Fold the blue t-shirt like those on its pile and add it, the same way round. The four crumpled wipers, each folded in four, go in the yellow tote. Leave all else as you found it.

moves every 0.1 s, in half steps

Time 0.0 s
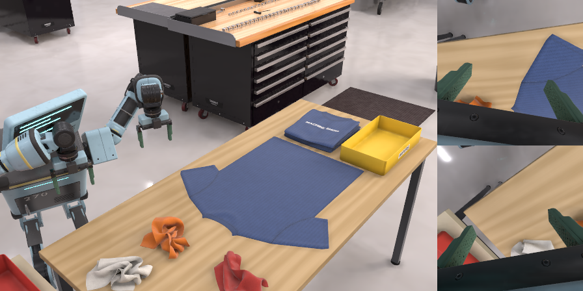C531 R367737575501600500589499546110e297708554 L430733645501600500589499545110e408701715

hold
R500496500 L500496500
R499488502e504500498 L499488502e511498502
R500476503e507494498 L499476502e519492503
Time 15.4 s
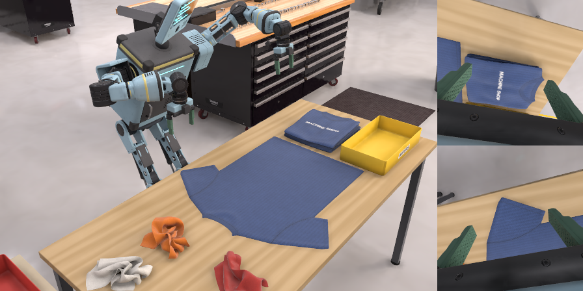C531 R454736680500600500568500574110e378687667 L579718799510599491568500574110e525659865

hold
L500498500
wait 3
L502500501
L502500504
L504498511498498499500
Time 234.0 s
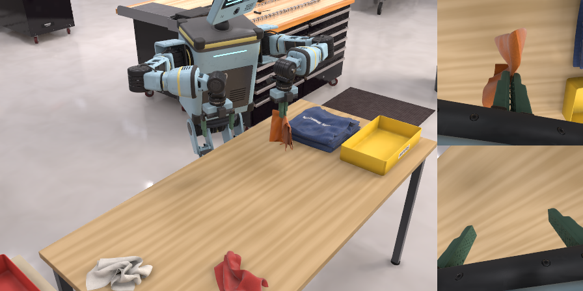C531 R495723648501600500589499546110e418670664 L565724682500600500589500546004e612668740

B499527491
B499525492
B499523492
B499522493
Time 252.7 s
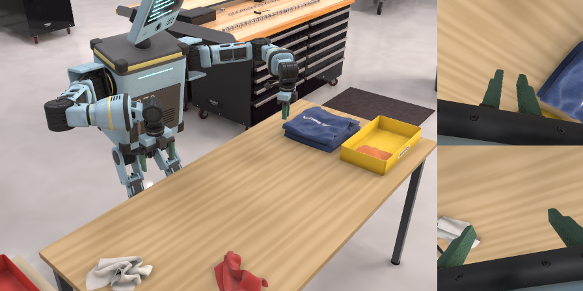C531 R440723588500600501574499567110e362670585 L566729689500600499542501591022e543676762

B502464512
B502465512
B502466511
B502467511
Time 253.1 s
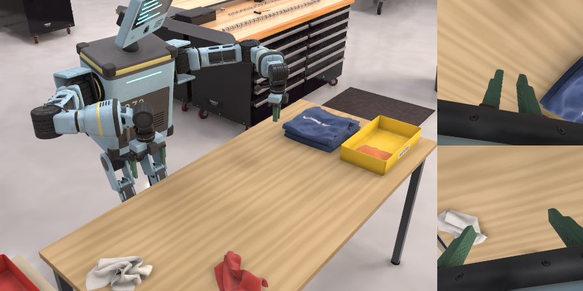C531 R433723579500600501572499570110e356670573 L555729684500600499538501592022e530676756

B502468511
B502470510
B501472510
B501473509
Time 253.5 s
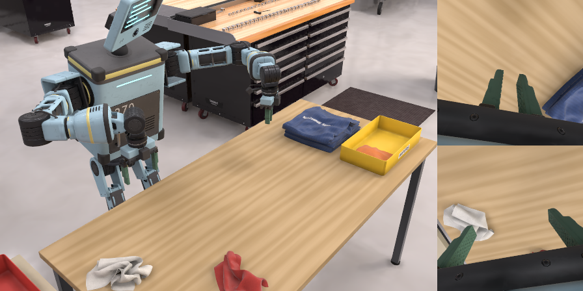C531 R427723570500600501570499572110e351670562 L547729679500600499535501594022e519676751

B501474509
B502475508
B502477508
B501479507
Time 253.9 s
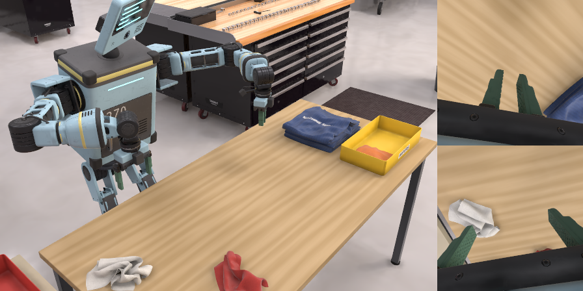C531 R423723563500600501568499573110e347670553 L540729675500600499533501594022e510676746

B501481506
B501483506
B501484505
B500486505
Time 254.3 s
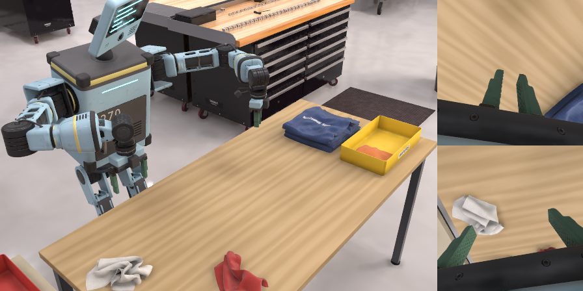C531 R420723558500600501567499575110e344670547 L535729673500600499531501595022e504676742

B500488504
B501490503
B501492502
B500494502
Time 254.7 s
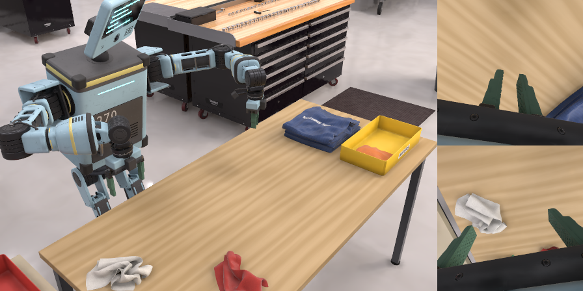C531 R419723555500600501566499575110e342670543 L532729671500600499530501595022e500676740

B500496502
hold
hold
hold
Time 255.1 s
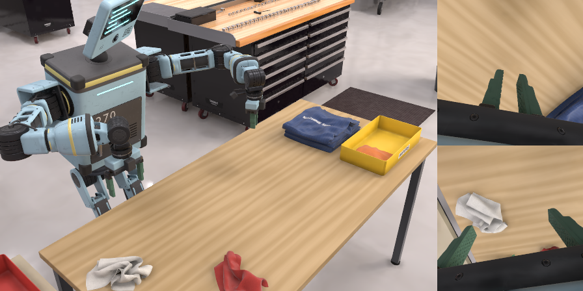C531 R418723555500600501566499576110e342670542 L531729670500600499530501595022e499676740

hold
hold
R497502497
R486512488
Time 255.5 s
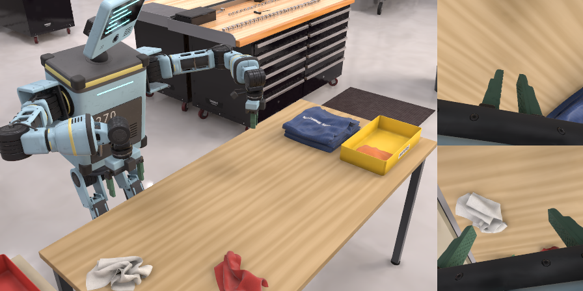C531 R418723554500600501566499576110e342670542 L531729670500600499530501595022e500676740

R471524475
R453538459500502500500
R440546447
R434552442
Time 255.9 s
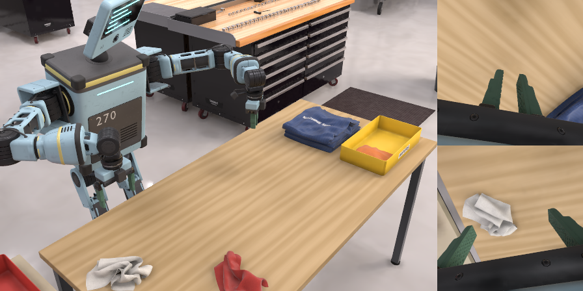C531 R409730547500600501566499575110e332675541 L531729670500600499530501595022e500676740

R437550444500502500500
R449542455
R465530467
R482516481
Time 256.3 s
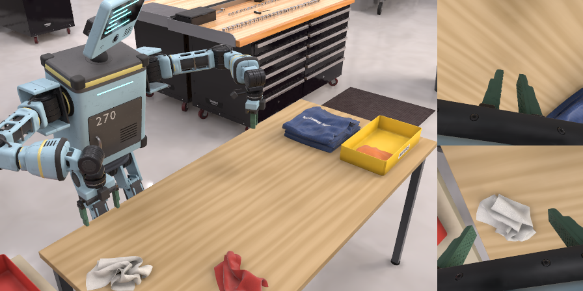C531 R398739537500600501567499574110e321679542 L531729670500600499530501595022e500676740

R492506493
hold
hold
R497508482500498500460
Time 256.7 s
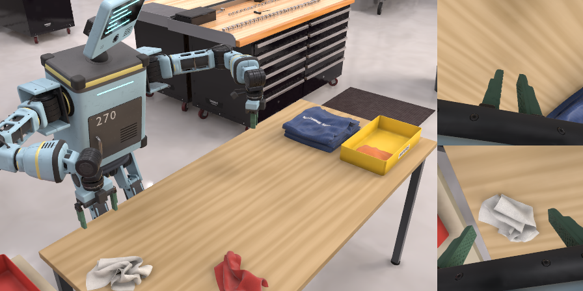C531 R397740536500600500567500574110e320679542 L531729670500600499530501595022e500676740

R493518462500496500460e500500500
R488530438500494500460e500504500
R485538423498494499460e500510500
R482546418498492499460
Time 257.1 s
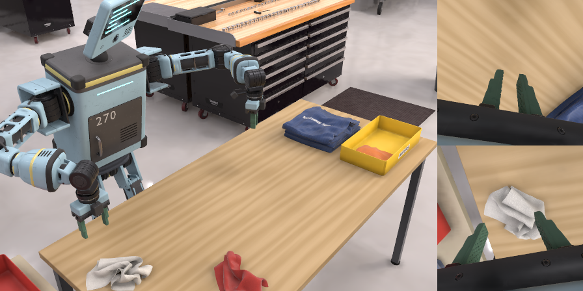C531 R394746524500600500564500577064e320681542 L531729670500600499530501595022e499676740

R484548419499490502470
R486558429499488502500
R489566443498488499500
R492570466498492499500
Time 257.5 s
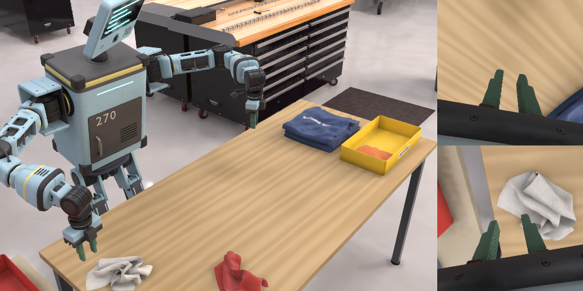C531 R391758509500600500557500582034e324686542 L531729670500600499530501595022e500676740

R498566490
R500566500
R500562500
R502550501
